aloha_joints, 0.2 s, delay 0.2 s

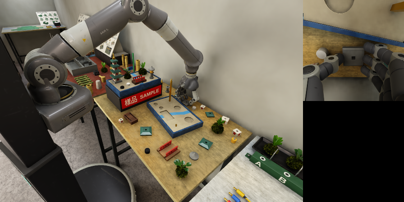R joints 25 58 -10 76 2 52 -124, 641 -338 26, 7 2 -100, 35 93 4, 40, tips 0 -33 175, 30 30 178, 0 31 178, -30 29 178. Torso joints 782. Base. Camera -175 -585 581, 70 44 -56, 54 -84 0
[0.443, 1.005, -0.166, 1.333, 0.029, 0.908, -2.165, 0.26, 0.000, -0.033, 0.175, 0.030, 0.030, 0.178, 0.000, 0.031, 0.178, -0.030, 0.029, 0.178, 0.782, 0.000, 0.000, 0.000]

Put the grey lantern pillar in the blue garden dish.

[0.418, 0.992, -0.197, 1.369, 0.070, 0.880, -2.041, 0.24, 0.000, -0.031, 0.175, 0.030, 0.029, 0.178, 0.000, 0.029, 0.178, -0.030, 0.029, 0.178, 0.782, 0.000, 0.000, 0.000]
